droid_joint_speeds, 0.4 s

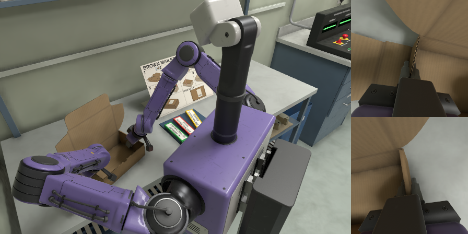R joints 122 10 28 108 -110 -40 127, 549 -124 30, 54 -2 -84, -4 -100 1, 14. L joints 108 25 45 102 -105 -53 109, 565 116 20, 50 -1 -87, 1 -100 1, 7. Torso joints 789. Base. Camera -124 469 856, 45 -65 -61, -83 -56 -1

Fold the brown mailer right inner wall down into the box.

[-0.03, -0.01, -0.01, -0.01, -0.04, -0.01, 0.04, 0.88, 0.00, 0.00, 0.00, 0.00, 0.00, 0.00, 0.00, 1.00, -0.001, 0.000, 0.000, 0.000]
